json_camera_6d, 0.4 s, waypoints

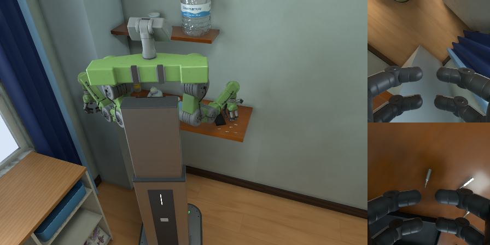R 325 -29 1890, 4 79 61, 37 56 -74, 14, tips 18 -15 130, 18 15 131, -18 15 130, -18 -15 130. L -600 -74 1816, 5 79 62, -95 22 -22, 14, tips 18 15 131, 18 -14 130, -18 -14 130, -18 15 130. Base. Camera 2093, -4 -79 -61
{"right": {"position": [0.325, -0.029, 1.890], "rotation": [0.926, -0.261, 0.273, 0.375, 0.557, -0.741], "gripper": 0.014, "thumb": [0.018, -0.015, 0.130], "index": [0.018, 0.015, 0.131], "middle": [-0.018, 0.015, 0.130], "ring": [-0.018, -0.015, 0.130]}, "left": {"position": [-0.600, -0.074, 1.816], "rotation": [0.308, 0.576, -0.758, -0.950, 0.224, -0.216], "gripper": 0.014, "thumb": [0.018, 0.015, 0.131], "index": [0.018, -0.014, 0.130], "middle": [-0.018, -0.014, 0.130], "ring": [-0.018, 0.015, 0.130]}, "base": [0.000, 0.000, 0.000]}

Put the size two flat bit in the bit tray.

{"right": {"position": [0.337, -0.007, 1.913], "rotation": [0.935, -0.246, 0.256, 0.353, 0.560, -0.750], "gripper": 0.014, "thumb": [0.018, -0.015, 0.130], "index": [0.018, 0.015, 0.131], "middle": [-0.018, 0.015, 0.130], "ring": [-0.018, -0.015, 0.130]}, "left": {"position": [-0.600, -0.074, 1.817], "rotation": [0.308, 0.575, -0.758, -0.950, 0.225, -0.215], "gripper": 0.014, "thumb": [0.018, 0.016, 0.130], "index": [0.018, -0.015, 0.130], "middle": [-0.018, -0.015, 0.130], "ring": [-0.018, 0.015, 0.130]}, "base": [0.000, 0.000, 0.000]}
